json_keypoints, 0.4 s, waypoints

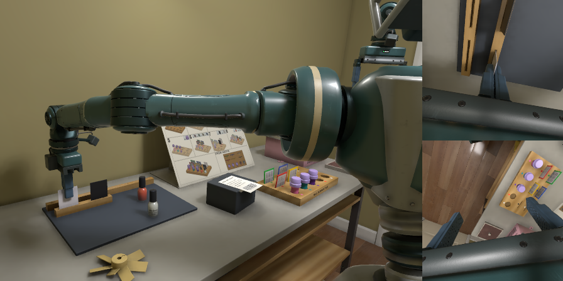R 411 -69 379, 0 0 -100, 0 100 0, 110. L 172 785 68, 1 0 -100, -66 -75 -1, 0. Base. Camera -521 349 414, 97 8 -24, 9 -99 5
{"right": {"points": [410.8, -68.6, 498.7, 410.9, -133.6, 378.7, 410.9, -3.6, 378.7]}, "left": {"points": [171.2, 784.3, 187.5, 165.6, 777.1, 67.4, 179.2, 792.5, 67.6]}, "base": [0.0, 0.0, 0.000]}

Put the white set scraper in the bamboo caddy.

{"right": {"points": [410.6, -68.4, 498.6, 410.7, -133.4, 378.5, 410.7, -3.4, 378.6]}, "left": {"points": [182.4, 765.9, 261.9, 177.1, 759.0, 141.8, 190.4, 774.0, 142.0]}}
